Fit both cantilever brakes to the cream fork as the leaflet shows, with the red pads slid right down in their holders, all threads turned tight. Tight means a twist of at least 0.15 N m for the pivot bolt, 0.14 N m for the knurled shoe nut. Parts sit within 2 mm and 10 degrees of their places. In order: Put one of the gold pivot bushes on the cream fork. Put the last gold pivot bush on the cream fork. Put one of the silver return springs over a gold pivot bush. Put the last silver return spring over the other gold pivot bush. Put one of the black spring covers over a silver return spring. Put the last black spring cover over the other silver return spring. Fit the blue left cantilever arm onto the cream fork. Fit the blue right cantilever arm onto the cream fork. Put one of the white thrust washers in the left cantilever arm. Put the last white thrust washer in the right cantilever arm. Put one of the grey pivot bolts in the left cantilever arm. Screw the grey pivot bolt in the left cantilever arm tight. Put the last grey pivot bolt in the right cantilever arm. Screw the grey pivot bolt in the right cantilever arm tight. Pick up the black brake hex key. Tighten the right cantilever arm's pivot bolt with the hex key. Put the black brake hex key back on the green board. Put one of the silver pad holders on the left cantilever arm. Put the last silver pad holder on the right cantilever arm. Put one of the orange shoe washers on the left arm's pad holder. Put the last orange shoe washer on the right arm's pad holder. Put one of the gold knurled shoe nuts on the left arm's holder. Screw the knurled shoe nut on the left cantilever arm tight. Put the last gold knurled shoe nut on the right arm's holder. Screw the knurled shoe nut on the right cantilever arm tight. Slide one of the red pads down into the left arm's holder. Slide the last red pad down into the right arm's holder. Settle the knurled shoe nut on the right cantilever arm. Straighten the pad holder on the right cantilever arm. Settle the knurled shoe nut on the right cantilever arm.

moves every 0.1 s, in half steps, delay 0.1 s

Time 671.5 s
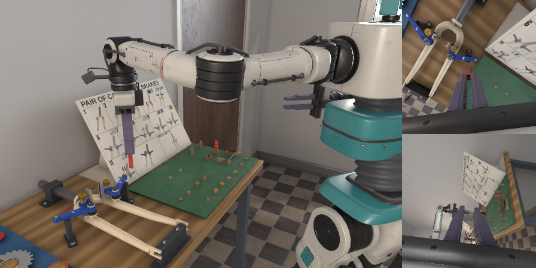C522 R582582527403500477500600500022e719578521 L448591428501600501463500593009e508529383

L422492410499422502500
L424498414496430502500
L437506431496442502500
L456512455498458503500
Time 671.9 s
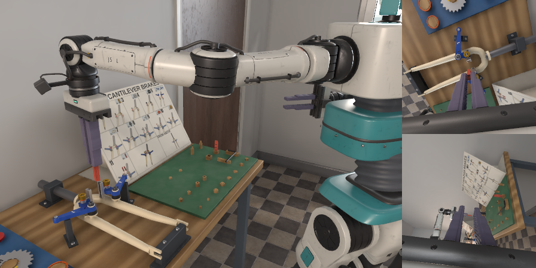C522 R582582527403500477500600500022e719578521 L434590411501600500423501564009e505528387

L476512475498474503500
L492506491499490502500
L497502500
hold
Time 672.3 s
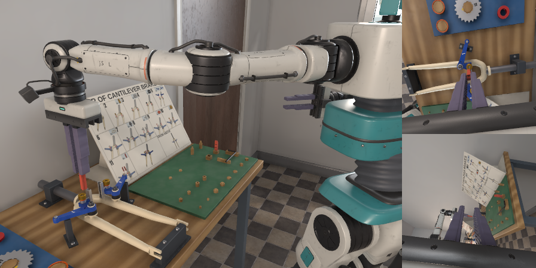C522 R582582527403500477500600500022e719578521 L429592406500600500413500550009e503528390

hold
L500500503
L504502505
L506504509500502500500
L506504509
